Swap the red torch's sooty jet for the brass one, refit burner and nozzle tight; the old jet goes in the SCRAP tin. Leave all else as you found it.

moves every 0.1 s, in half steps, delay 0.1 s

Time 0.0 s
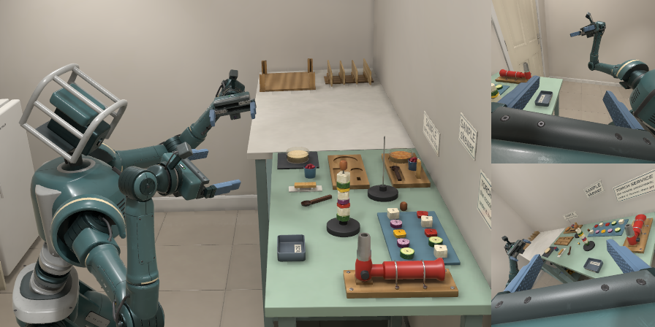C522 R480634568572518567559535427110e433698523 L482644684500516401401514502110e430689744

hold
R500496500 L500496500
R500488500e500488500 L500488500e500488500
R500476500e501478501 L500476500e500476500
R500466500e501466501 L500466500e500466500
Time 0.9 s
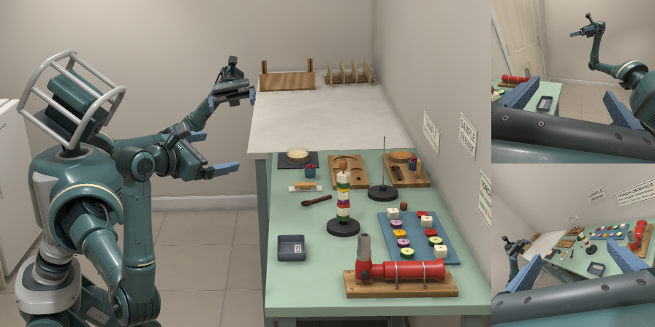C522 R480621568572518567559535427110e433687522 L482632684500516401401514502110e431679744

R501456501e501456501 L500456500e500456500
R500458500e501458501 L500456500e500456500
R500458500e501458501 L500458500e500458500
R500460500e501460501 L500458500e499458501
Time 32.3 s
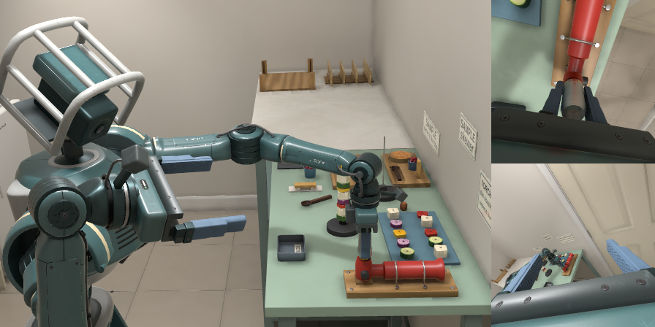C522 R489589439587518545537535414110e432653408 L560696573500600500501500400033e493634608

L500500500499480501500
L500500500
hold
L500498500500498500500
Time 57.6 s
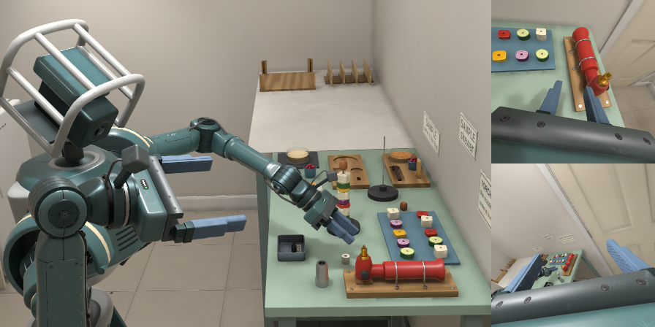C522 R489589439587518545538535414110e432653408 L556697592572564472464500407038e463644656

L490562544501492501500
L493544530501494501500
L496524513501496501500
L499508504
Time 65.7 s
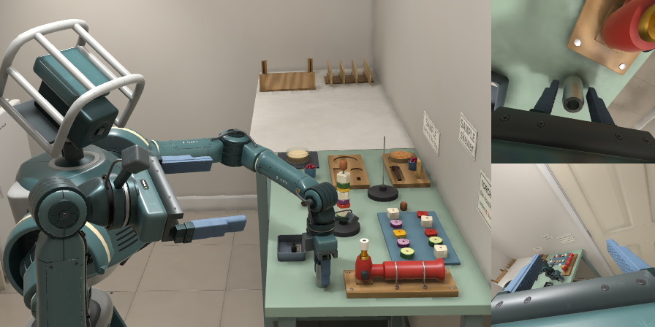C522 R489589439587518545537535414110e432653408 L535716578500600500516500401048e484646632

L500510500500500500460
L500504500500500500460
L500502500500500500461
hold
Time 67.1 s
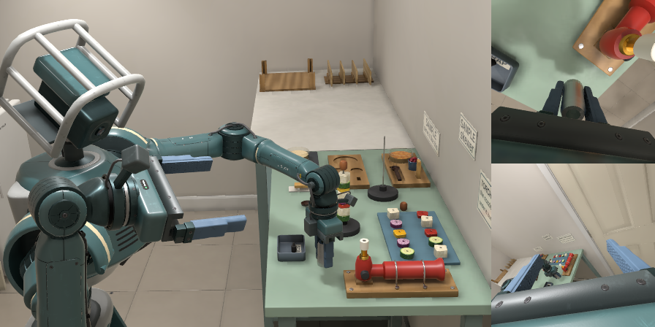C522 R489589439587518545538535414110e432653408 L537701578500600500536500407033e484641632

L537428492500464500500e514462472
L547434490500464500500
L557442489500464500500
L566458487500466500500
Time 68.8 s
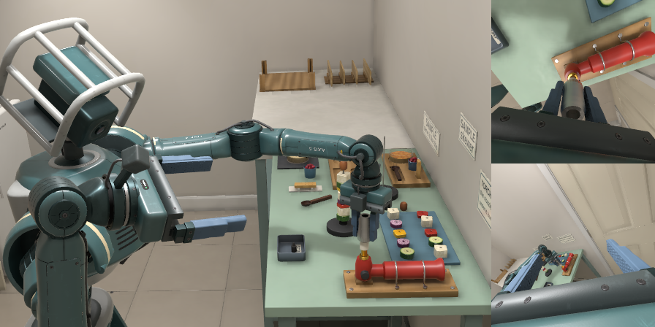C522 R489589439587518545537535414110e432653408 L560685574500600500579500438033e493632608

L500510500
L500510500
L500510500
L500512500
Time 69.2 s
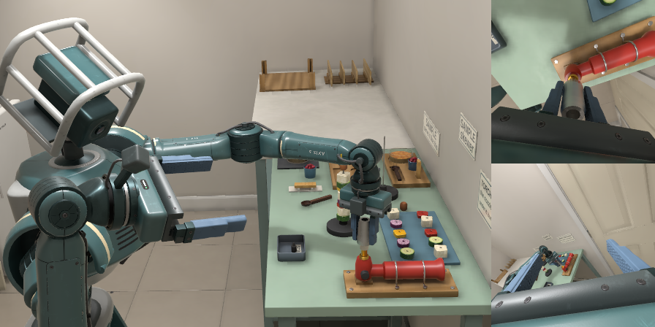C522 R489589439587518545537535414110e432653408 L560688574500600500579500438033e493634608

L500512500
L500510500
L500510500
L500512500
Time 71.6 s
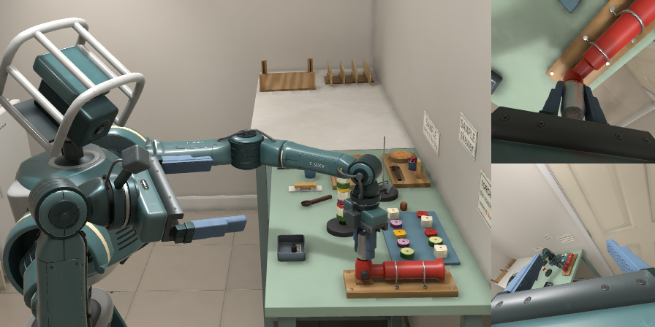C522 R489589439587518545537535414110e432653408 L560697574500600500543500410033e493638608

L500500500500532500500
L500500500500532500500
L500502500500538500500
L500502500500562500500
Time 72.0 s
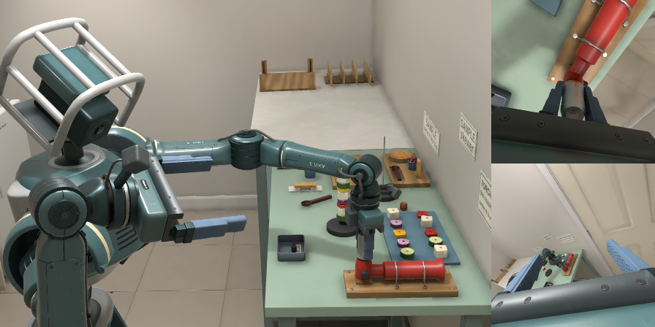C522 R489589439587518545537535414110e432653408 L560697574500600500518500402033e493638608

L500502500500588500500
L500502500500598500500
L500502500500600500500
L500502500500602500500
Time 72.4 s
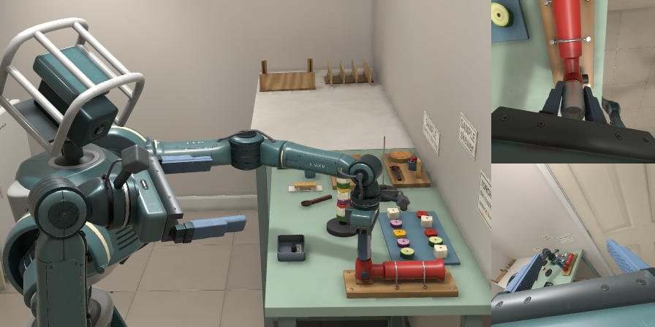C522 R489589439587518545537535414110e432653408 L560697573500600500455500411033e493638607

L500502500500602500500
L500502500500602500500
L500502500499602499500
L500502500499602499500
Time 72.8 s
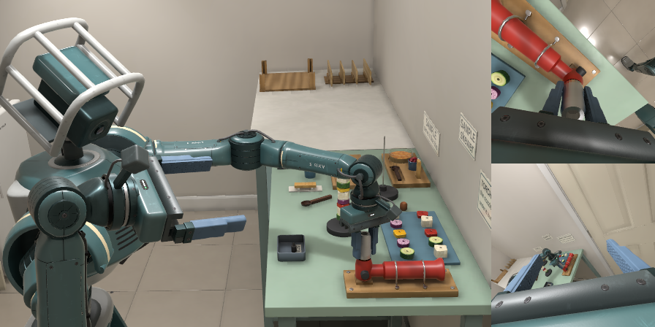C522 R489589439587518545537535414110e432653408 L560697573500600500405500468033e493638607

L501502501500602500500
L501502501501602499500
L501502501501602499500
L501502501500602500500
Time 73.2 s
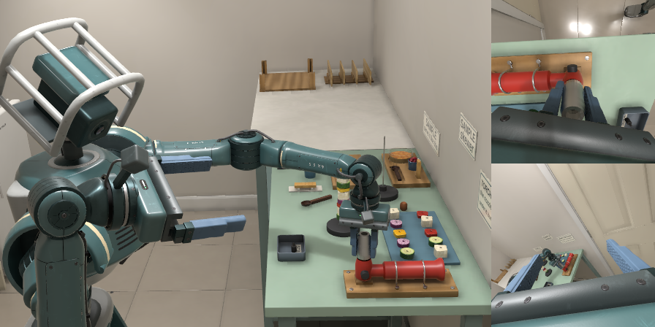C522 R489589439587518545538535414110e432653408 L560697573500600500410500543033e493638608

L501502501499602499500
L501502501500600497500
L501502501500600497500
L501502501500602500500
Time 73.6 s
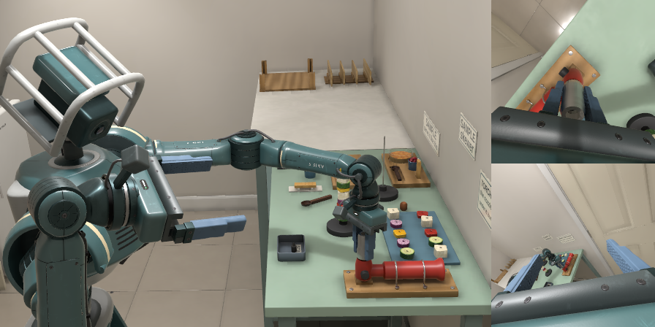C522 R489589439587518545538535414110e432653408 L559697573500600500464500593033e493638608

L501502501500596500500
L503502500499560499500
hold
hold
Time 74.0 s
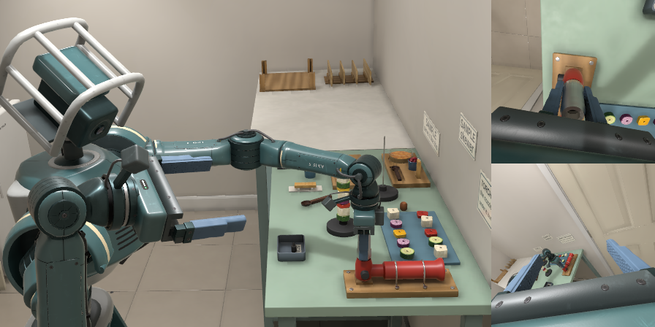C522 R489589439587518545538535414110e432653408 L559697574500600500519500598033e493638608

hold
L503500500500496500510
L503500500500484500508
L503500500499448499500
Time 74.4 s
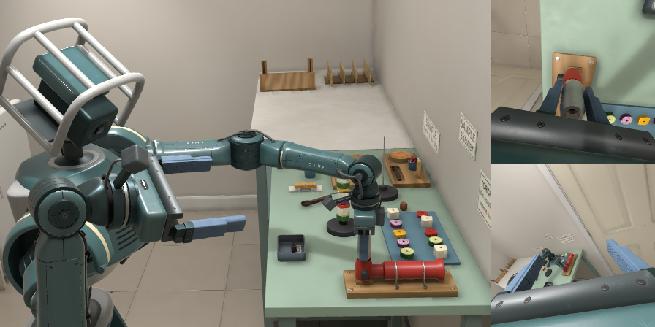C522 R489589439587518545537535414110e432653408 L560697574499600500517500599042e493638608

L501498499499410499500
L500498500500394500500
L501500499500390500500
L500500500500390500500
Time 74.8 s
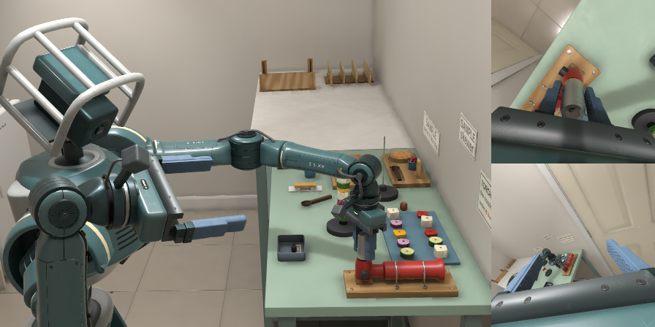C522 R489589439587518545537535414110e432653408 L560697574500600500452500588041e493638608

L499500499499390501500
L500500500499390501500
L500500500500390500500
L500500500500390500500
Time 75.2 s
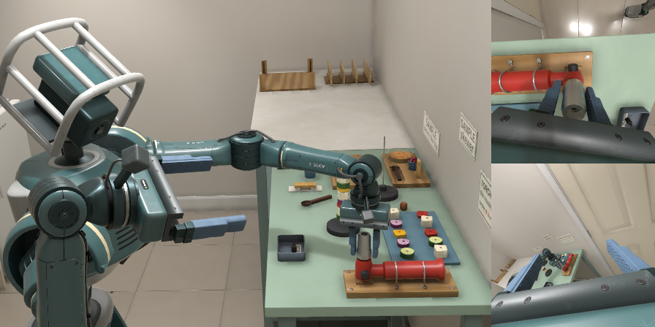C522 R489589439587518545537535414110e432653408 L560697574500600500403500524041e493639608

L500500500500390500500
L500500500500390500500
L500500500500390500500
L500500500499390501500
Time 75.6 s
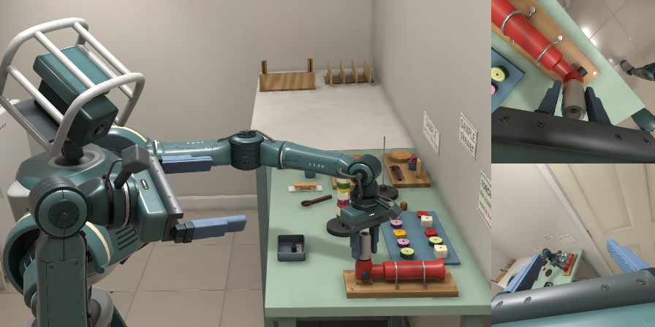C522 R489589439587518545537535414110e432653408 L560697573500600500417500444041e493639608

L500500500499390501500
L500500500500390500500
L500500500501390501500
L500500500500390500500
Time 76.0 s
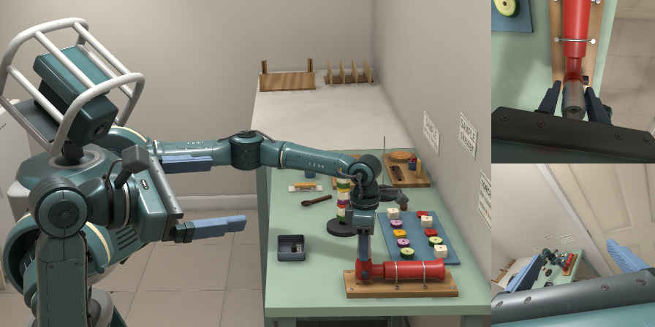C522 R489589439587518545537535414110e432653408 L560697574500600500486500401041e493639608

L499500499500390500500
L500500500499390501500
L500500500499390501500
L500500500500390500500
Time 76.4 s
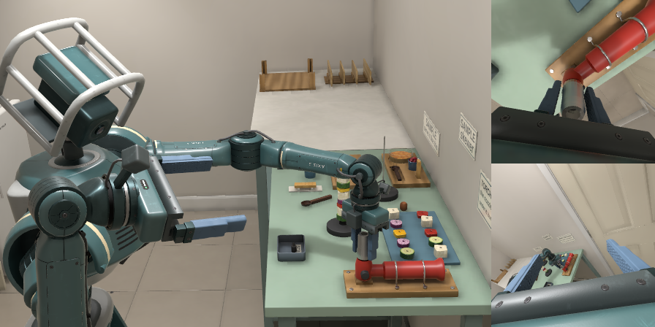C522 R489589439587518545537535414110e432653408 L560697574500600500564500423041e493639608

L500500500500390500500
L500500500500390500500e503490500
L500500500500390503500
L500498500499390501500
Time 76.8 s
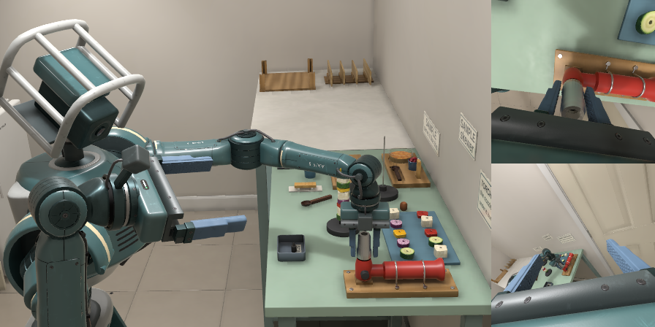C522 R489589439587518545538535414110e432653408 L560697574500600500600500496041e493638608

L500500500500396500500
L501502501500422500500
L500500500500454500460
L499500499500486500500
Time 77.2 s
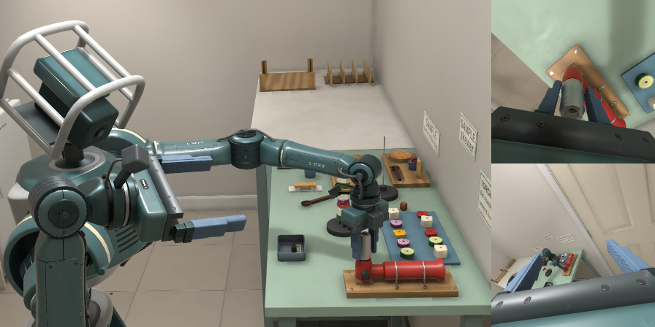C522 R489589439587518545537535414110e431652407 L560697574500600500581500558041e493638608

L500500500500514500500
L501500501500554500500
L501500501500586500500
L501500501500600500500
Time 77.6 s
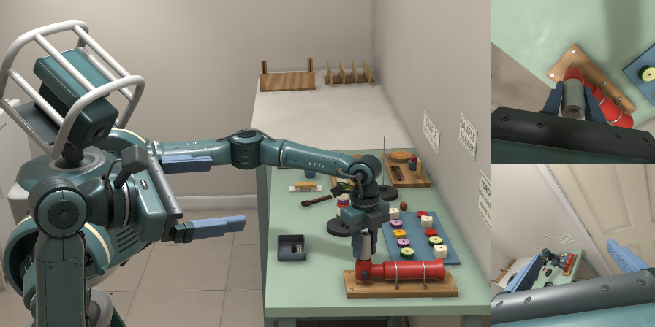C522 R489589439587518545537535414110e431652407 L560697573500600500593500538032e493638608

L501500501501604499500
L501500501501606499500
L501500501501604499500
L501500501501604499500
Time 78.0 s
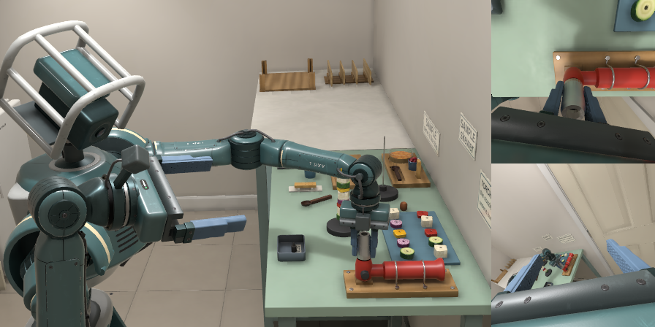C522 R489589439587518545537535414110e431652407 L560697573500600500592500461032e493638608

L501500501500604497500
L501500501500604497500
L503500500499604499500
L503500500499604499500
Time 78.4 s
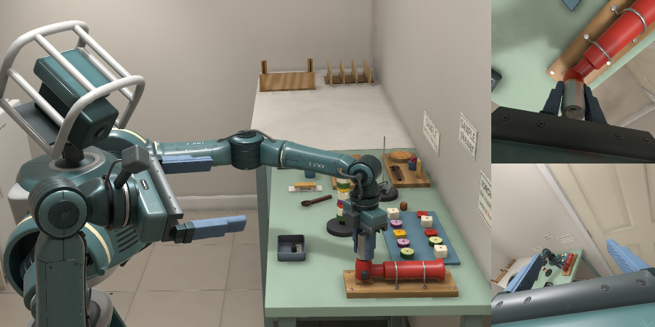C522 R489589439587518545537535414110e431652407 L560697573499600500538500407032e493638608

L503500500499604499500
L503500500499604499500
L503500500499604499500
L503500500499604499500
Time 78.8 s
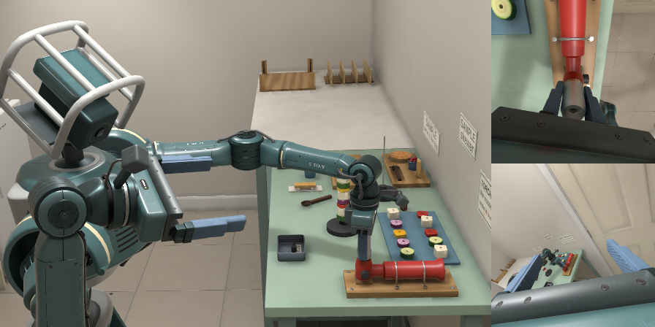C522 R489589439587518545538535414110e431652407 L560697574499600501461500408032e493638608

L503500500499604499500
L503500500499604499500
L503500500499604499500
L501500499499606499500
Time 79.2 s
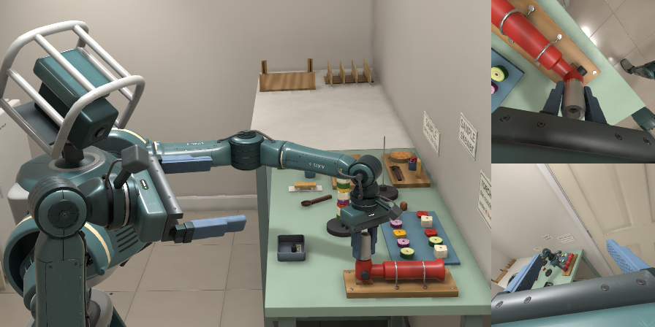C522 R489589439587518545538535414110e431652407 L560697574500600501407500462032e493639608

L501500499499606499500
L501500499499604499500
L501500499497604500500
L501500499497604500500
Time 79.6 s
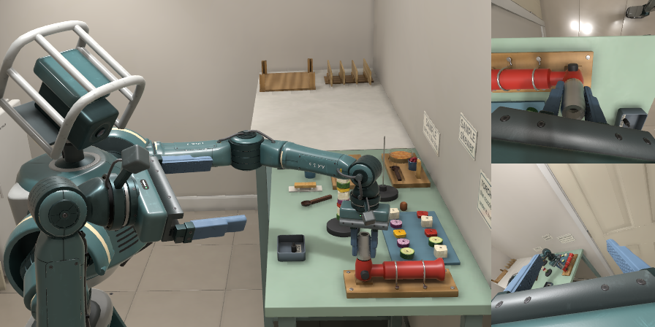C522 R489589439587518545537535414110e431652407 L560697574500600501408500540032e493639608

L501500499499604499500
L500500500499604499500
L500500500500604500500
L500500500499604499500
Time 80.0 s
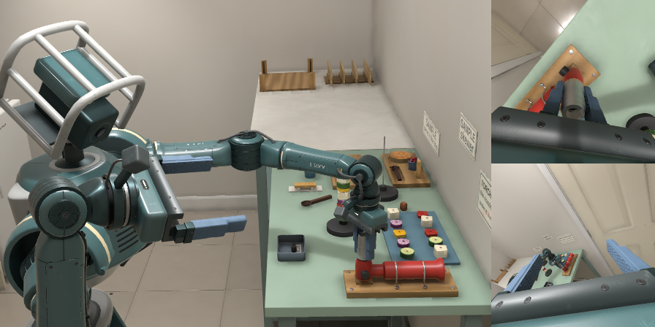C522 R489589439587518545537535414110e431652407 L560697574500600500463500593032e493639608

L500500500499596499500
L500500500500560500500
L500500500500522500500
hold
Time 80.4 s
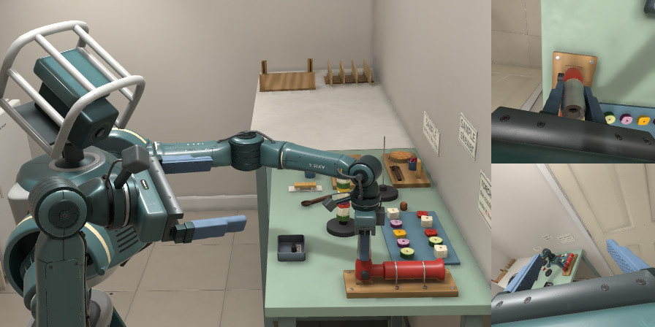C522 R489589439587518545537535414110e431652407 L560697573500600500518500598032e493639608

hold
L500500500500496500510
L500500500500484500509
L500500500500448500500
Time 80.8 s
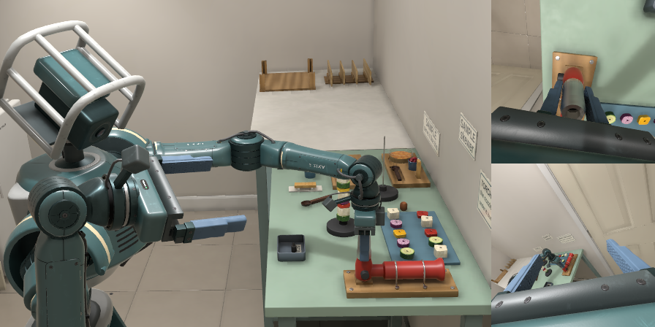C522 R489589439587518545537535414110e431652407 L560697574500600500516500599041e493639608

L500500500500412500500
L500500500500394500500
L500500500500390500500
L500500500499390501500
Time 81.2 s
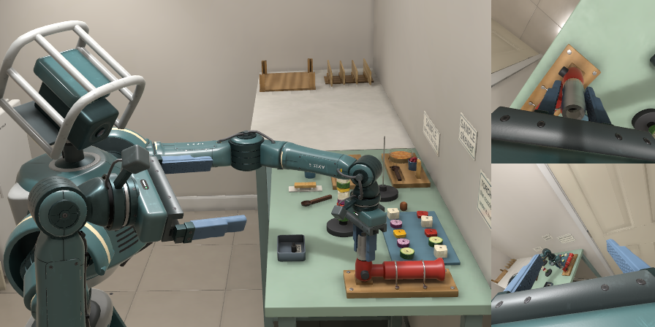C522 R489589439587518545537535414110e431653407 L560697574500600500452500588041e493639608

L500500500499390501500
L500500500500390500500
L500500500500390500500
L500500500500390500500
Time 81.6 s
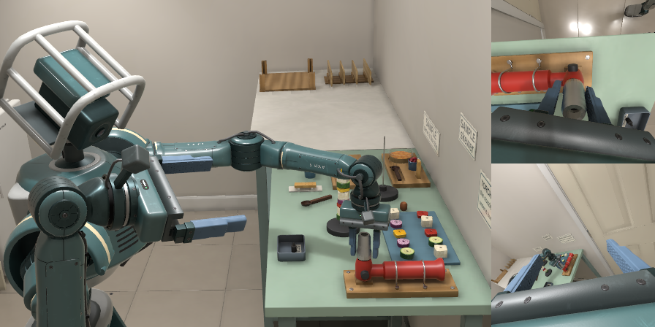C522 R489589439587518545537535414110e431653407 L560697574500600500403500524041e493639608

L500500500500390500500
L500500500500390500500
L500500500500390500500
L500500500500390500500
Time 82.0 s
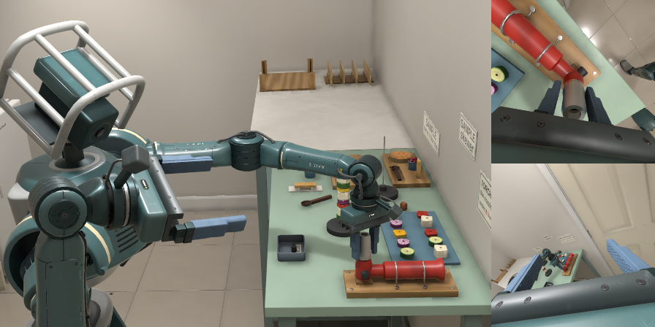C522 R489589439587518545537535414110e431653407 L560697574500600500417500444041e493639608

L500500500500390500500
L500500500500390500500
L500500500499390501500
L500500500499390501500
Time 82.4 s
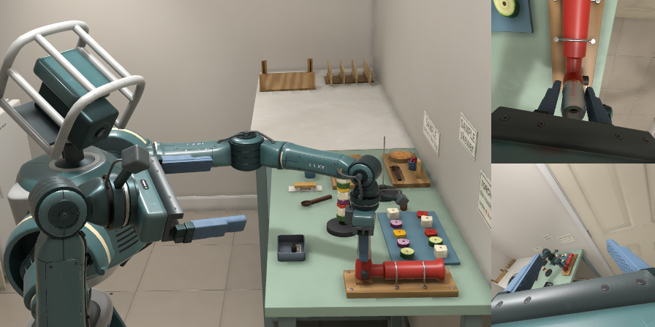C522 R489589439587518545537535414110e431652407 L560697574500600500486500401041e493639608

L500500500500390500500
L500500500501390501500e500490497
L500500500501390501500
L500500500500390500500
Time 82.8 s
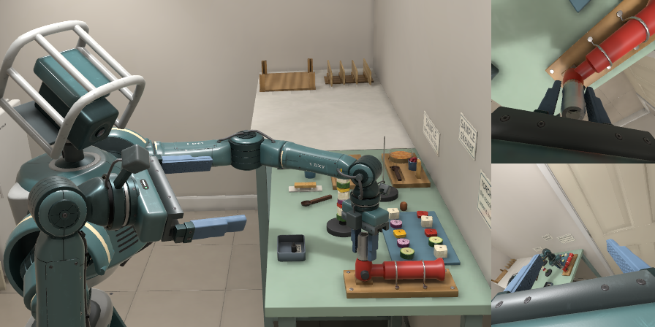C522 R489589439587518545537535414110e431652407 L560697574500600500564500423041e493638608

L500500500500390500500
L500500500500390500500
L500500500500390500500
L500500500500390500500
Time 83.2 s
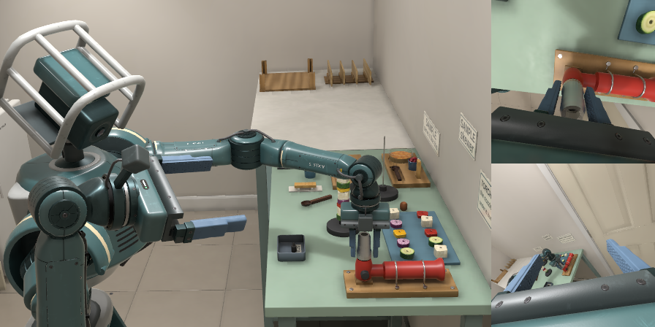C522 R489589439587518545537535414110e431653407 L560697573500600500600500495041e493638608

L500500500499396501500
L500500500499422501500
L500500500500452500460
L500500500500486500500
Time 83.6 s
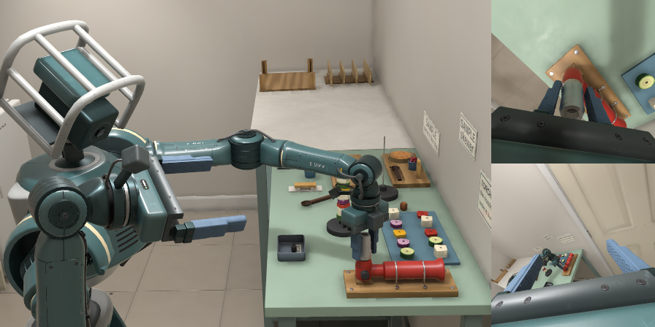C522 R489589439587518545537535414110e431653407 L560697574500600500581500558041e493638608

L500500500500514500500
L501500501500554500500
L501500501500588500500
L501500501501602499500
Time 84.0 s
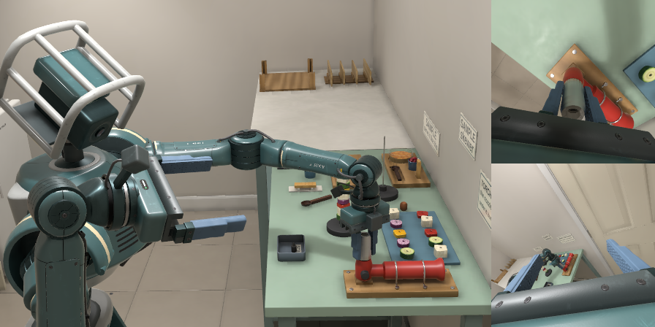C522 R489589439587518545538535414110e431653407 L560697573500600500593500538033e493638608

L501500501501604499500
L501500501500604500500
L501500501499604499500
L501500501500604497500
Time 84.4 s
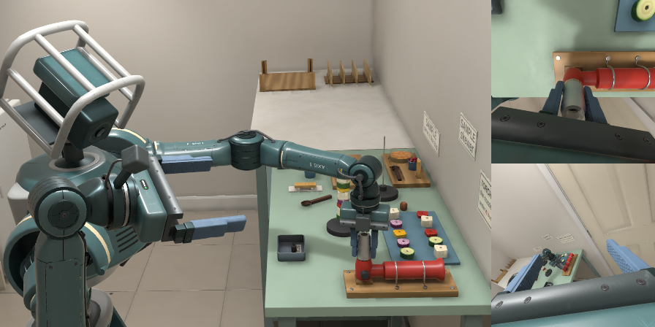C522 R489589439587518545538535414110e431653407 L560697573499600500592501461033e493638607

L501500501500604497500
L501500501499604499500
L503500500499604499500
L503500500499604499500
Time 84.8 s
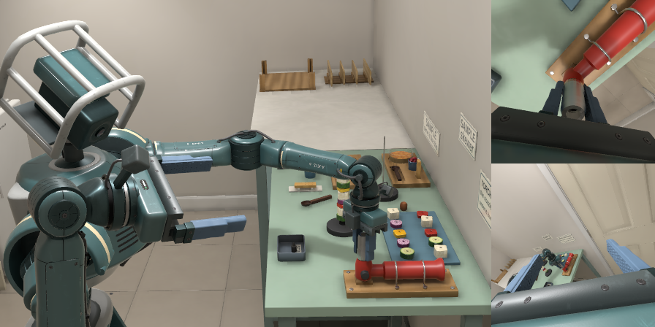C522 R489589439587518545537535414110e431653407 L560698573499600500538500407033e493638608

L503500500499604499500
L503500500499604499500
L503500500499604499500
L503500500499604499500
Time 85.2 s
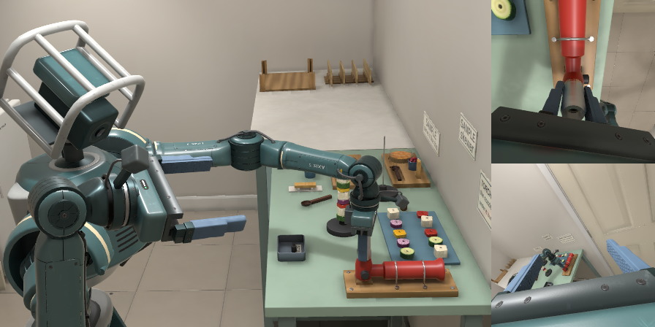C522 R489589439587518545538535414110e431653407 L560698574499600500461500408033e493639608

L503500500499604499500
L503500500499604499500
L503500500499604499500
L501500499499604499500
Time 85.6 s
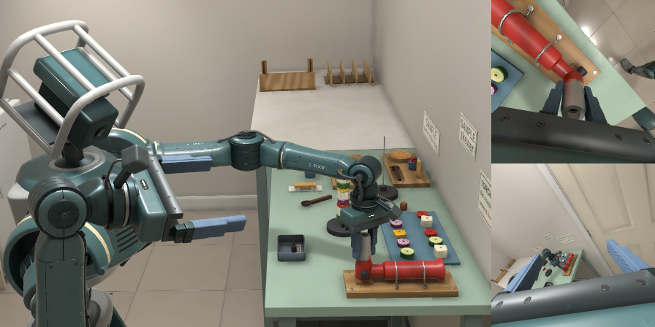C522 R489589439587518545538535414110e431653407 L560698574500600501407500463033e493639608

L501500499499604499500
L501500499499604499500
L501500499499604499500
L501500499500604500500
